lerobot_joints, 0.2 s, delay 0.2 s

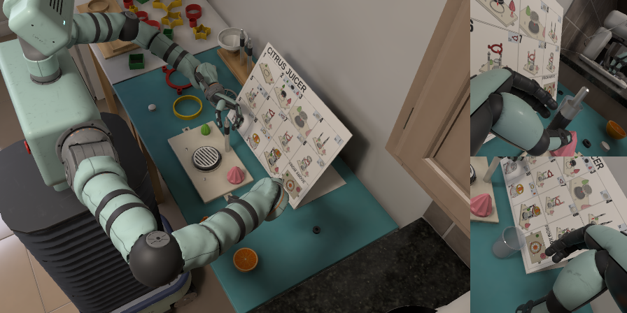R joints -12 106 -1 113 132 -40 -26, 392 -398 992, 0 1 -100, 76 65 0, 65, tips 12 0 104, 17 78 106, 4 78 105. L joints 60 35 -78 79 -15 33 139, 441 -74 929, -56 -80 -22, -82 57 0, 27, tips 13 -19 104, 17 -59 105, 3 -58 105. Torso joints 282. Base. Camera 33 -878 1999, 28 52 -81, 88 -48 -1
{"right_j1.pos": -12.3, "right_j2.pos": 106.4, "right_j3.pos": -1.0, "right_j4.pos": 112.6, "right_j5.pos": 132.4, "right_j6.pos": -39.7, "right_j7.pos": -26.1, "right_grip.pos": 81, "right_thumb_x.pos": 12.5, "right_thumb_y.pos": 0.1, "right_thumb_z.pos": 104.2, "right_index_x.pos": 17.3, "right_index_y.pos": 78.0, "right_index_z.pos": 105.5, "right_middle_x.pos": 3.7, "right_middle_y.pos": 78.2, "right_middle_z.pos": 105.1, "left_j1.pos": 59.8, "left_j2.pos": 34.5, "left_j3.pos": -77.7, "left_j4.pos": 79.2, "left_j5.pos": -15.4, "left_j6.pos": 33.2, "left_j7.pos": 139.1, "left_grip.pos": 34, "left_thumb_x.pos": 12.9, "left_thumb_y.pos": -19.1, "left_thumb_z.pos": 104.2, "left_index_x.pos": 17.3, "left_index_y.pos": -59.2, "left_index_z.pos": 105.1, "left_middle_x.pos": 3.2, "left_middle_y.pos": -58.2, "left_middle_z.pos": 105.0, "t1.pos": 282.0, "forward.pos": 0.0, "left.pos": 0.0, "turn_left.pos": 0.0}

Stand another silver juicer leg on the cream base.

{"right_j1.pos": -12.6, "right_j2.pos": 106.5, "right_j3.pos": -0.7, "right_j4.pos": 112.6, "right_j5.pos": 132.4, "right_j6.pos": -39.7, "right_j7.pos": -26.2, "right_grip.pos": 81, "right_thumb_x.pos": 12.6, "right_thumb_y.pos": -0.2, "right_thumb_z.pos": 104.1, "right_index_x.pos": 17.3, "right_index_y.pos": 78.0, "right_index_z.pos": 105.6, "right_middle_x.pos": 3.9, "right_middle_y.pos": 78.9, "right_middle_z.pos": 105.8, "left_j1.pos": 61.6, "left_j2.pos": 36.0, "left_j3.pos": -79.4, "left_j4.pos": 82.8, "left_j5.pos": -15.3, "left_j6.pos": 27.5, "left_j7.pos": 141.5, "left_grip.pos": 35, "left_thumb_x.pos": 12.7, "left_thumb_y.pos": -19.0, "left_thumb_z.pos": 104.5, "left_index_x.pos": 18.1, "left_index_y.pos": -60.0, "left_index_z.pos": 106.0, "left_middle_x.pos": 3.1, "left_middle_y.pos": -59.8, "left_middle_z.pos": 105.2, "t1.pos": 282.0, "forward.pos": 0.0, "left.pos": 0.1, "turn_left.pos": 0.0}
